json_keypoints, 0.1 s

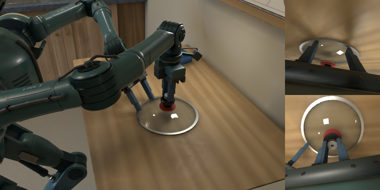R 550 -32 82, 1 0 -100, 31 -95 0, 22. L 480 24 23, 43 -36 -83, 64 76 0, 70. Base. Camera 394 -703 551, 9 82 -56, 99 -11 -1
{"right": {"points": [549.3, -32.1, 201.7, 543.6, -12.2, 81.6, 556.5, -52.5, 81.7]}, "left": {"points": [429.0, 66.3, 122.5, 509.2, 58.2, 22.8, 450.9, -10.9, 22.5]}, "base": [0.0, 0.0, 0.000]}

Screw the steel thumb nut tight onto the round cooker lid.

{"right": {"points": [549.9, -32.8, 200.8, 554.5, -14.1, 81.0, 547.6, -49.8, 80.7]}, "left": {"points": [430.4, 65.7, 118.9, 510.3, 58.4, 18.9, 452.3, -10.7, 18.3]}, "base": [-0.1, 0.0, 0.000]}
